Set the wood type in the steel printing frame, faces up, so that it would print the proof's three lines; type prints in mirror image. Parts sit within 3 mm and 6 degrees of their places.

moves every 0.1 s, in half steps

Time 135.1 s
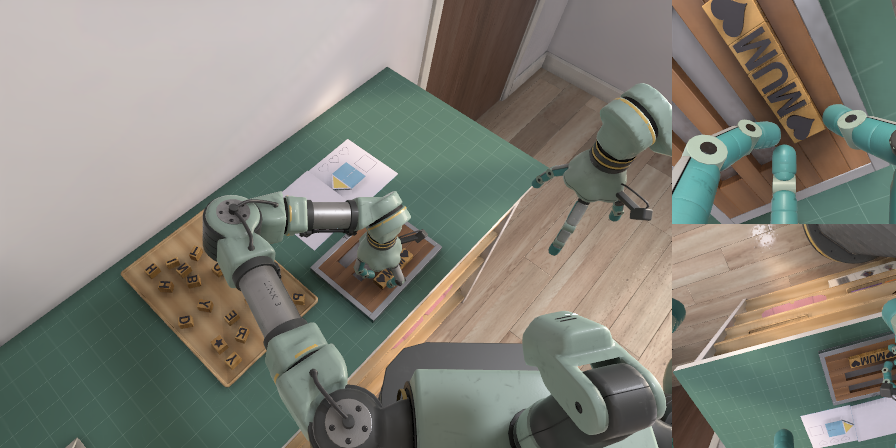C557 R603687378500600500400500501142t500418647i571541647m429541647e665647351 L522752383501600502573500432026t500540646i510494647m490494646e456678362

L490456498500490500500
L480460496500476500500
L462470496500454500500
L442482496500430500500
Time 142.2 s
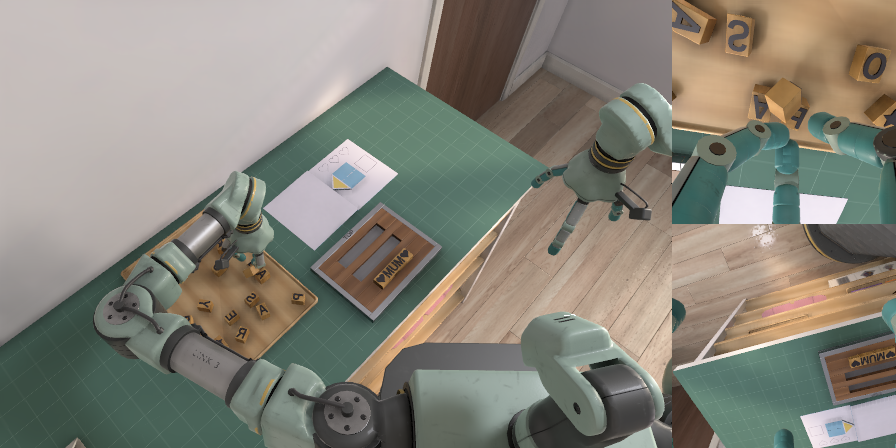C557 R603687378500600500400500501142t500418647i571541647m429541647e665647351 L459745388496600503400496505012t500529646i507499646m493499647e423685327

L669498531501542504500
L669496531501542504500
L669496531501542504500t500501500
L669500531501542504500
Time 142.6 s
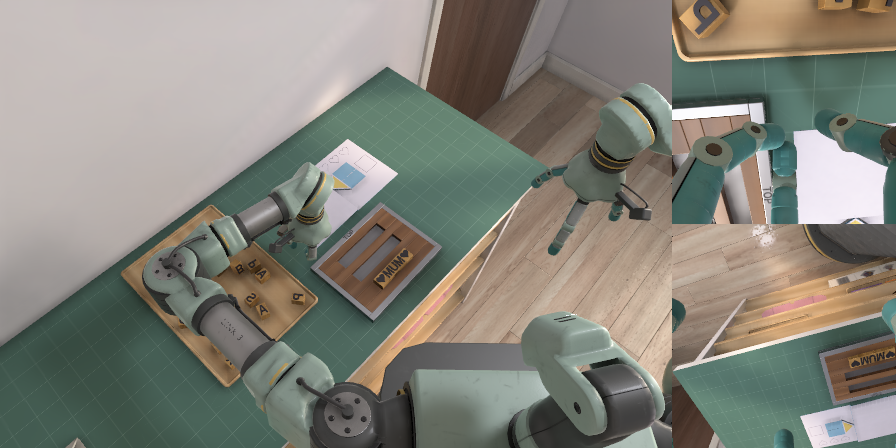C557 R603687378500600500400500501142t500418647i571541647m429541647e665647351 L488746395494600504405493530017t500533647i507496646m493496647e437688346

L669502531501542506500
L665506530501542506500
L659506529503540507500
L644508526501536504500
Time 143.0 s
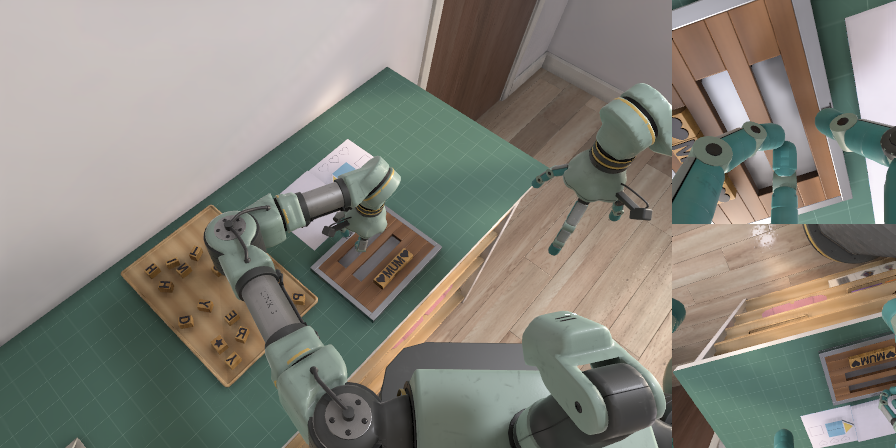C557 R603687378500600500400500501142t500418647i571541647m429541647e665647351 L516747401492599506415490552018t500534646i507496646m493496647e459688363

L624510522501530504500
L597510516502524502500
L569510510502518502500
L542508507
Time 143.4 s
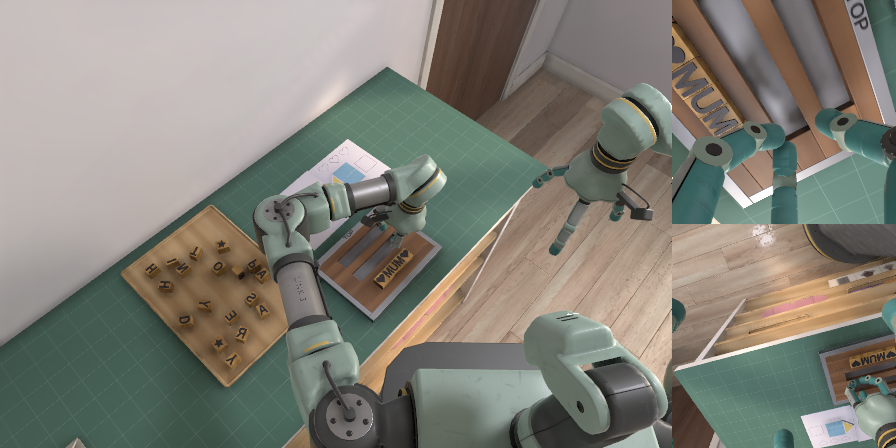C557 R604687378500600500400500501142t500418647i571541647m429541647e665647351 L535749404490599508425487565018t500534646i507496646m493496647e477688370

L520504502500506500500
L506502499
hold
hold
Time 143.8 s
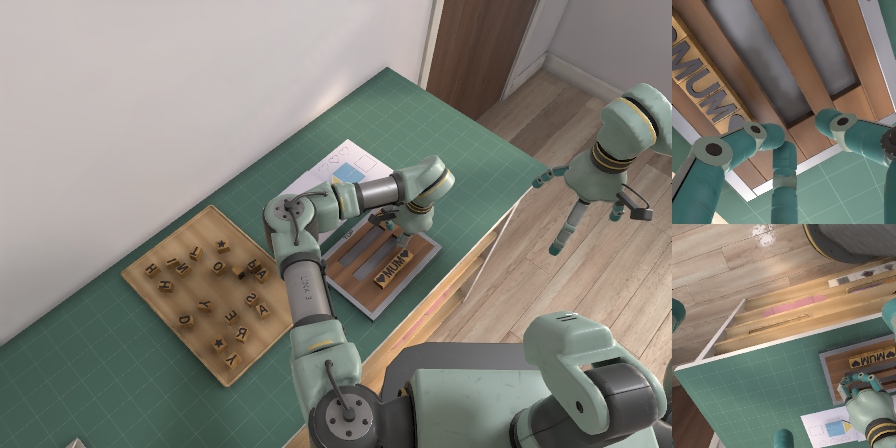C557 R603687378500600500400500501142t500418647i571541647m429541647e665647351 L538750405490599508427487567018t500534646i507496646m493496647e479688371

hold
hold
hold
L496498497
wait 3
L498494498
